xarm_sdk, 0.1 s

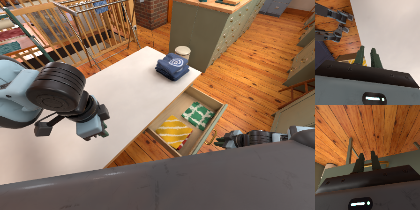R 313 -366 693, 31 26 -91, -63 78 1, 20. L 350 152 951, 0 1 -100, 96 28 0, 20. Base. Head -8 55. Camera 181 -10 1310, 57 -8 -82, -14 -99 0
right.set_servo_cartesian([313.2, -365.8, 693.5, 179.4, 23.9, -141.2])
right.set_gripper_position(157)
left.set_servo_cartesian([350.4, 152.0, 950.6, 179.8, -0.7, 106.5])
left.set_gripper_position(156)
base.move(0.0, 0.0, 0.0)
head.move(-8.1, 55.1)

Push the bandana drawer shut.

right.set_servo_cartesian([315.0, -365.0, 694.2, 179.5, 23.9, -141.2])
left.set_servo_cartesian([350.4, 152.0, 950.6, 179.8, -0.6, 106.5])
